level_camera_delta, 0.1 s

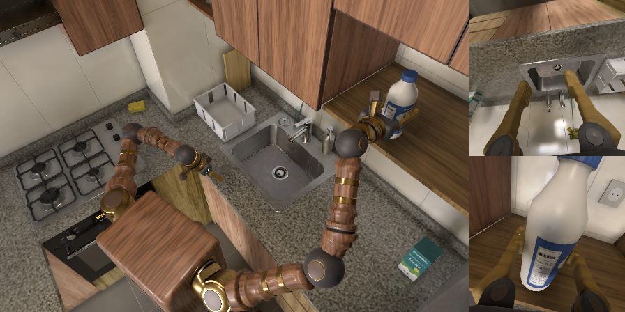R 374 651 649, 74 12 66, 66 0 -75, 65. L -184 1110 793, 35 91 23, -65 6 76, 60. Camera 2272, -7 78 62, 100 9 0

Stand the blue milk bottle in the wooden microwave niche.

R521509519500500499491 L500500500
